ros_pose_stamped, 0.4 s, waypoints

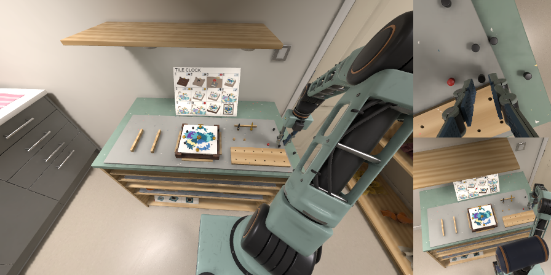R 478 -231 927, -1 0 -100, -16 -99 0, 24. Base. Camera -3 140 1490, 65 4 -76, 6 -100 0
pose: {position: {x: 0.4782, y: -0.2306, z: 0.9271}, orientation: {x: 0.997, y: -0.080, z: -0.003, w: 0.002}}
gripper: {position: 0.0245}
base: {forward: 0.0000, left: 0.0000, turn_left: 0.000}

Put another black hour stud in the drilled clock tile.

pose: {position: {x: 0.4794, y: -0.2305, z: 0.9066}, orientation: {x: 0.997, y: -0.080, z: -0.003, w: 0.002}}
base: {forward: 0.0001, left: -0.0001, turn_left: 0.000}
